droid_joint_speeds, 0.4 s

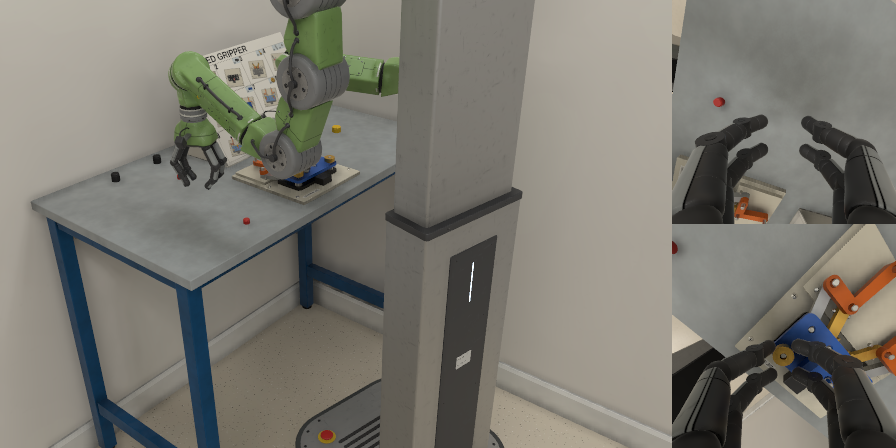R joints -36 -32 80 47 142 115 -152, 377 22 72, 1 1 -100, 87 -50 0, 17, tips 18 -16 147, 18 17 147, -18 17 147, -18 -16 146. L joints 12 -2 11 107 112 157 -44, 423 269 91, 1 0 -100, 81 59 0, 36, tips 18 26 146, 18 -26 147, -18 -27 147, -18 27 147. Torso joints 831. Base. Camera -922 957 776, 68 -55 -48, -63 -77 -1

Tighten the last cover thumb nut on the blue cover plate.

[0.00, 0.01, -0.02, -0.01, 0.01, -0.02, -0.05, 0.88, -0.002, 0.006, -0.001, 0.000, -0.003, 0.001, 0.000, -0.005, 0.000, 0.000, 0.003, 0.000, 0.00, 0.00, 0.00, 0.00, 0.00, 0.00, 0.00, 0.71, 0.000, 0.000, 0.000, 0.000, 0.000, 0.000, 0.000, 0.000, 0.000, 0.000, 0.000, 0.000, 0.000, 0.000, 0.000, 0.000]
